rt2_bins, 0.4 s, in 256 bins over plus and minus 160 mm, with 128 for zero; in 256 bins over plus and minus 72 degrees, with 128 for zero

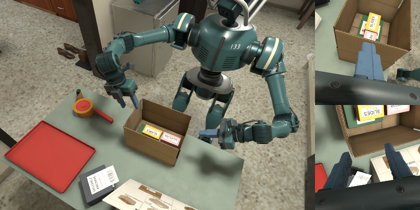R 549 -241 294, -3 32 -95, -13 94 32, 54. L 508 69 246, 10 -84 -54, -99 -12 0, 0. Base. Camera 936 30 893, -58 -22 -79, -43 90 6

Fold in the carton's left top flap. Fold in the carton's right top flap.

0 128 128 128 128 128 128 130 128 128 128 128 128 128 255 141 152 121
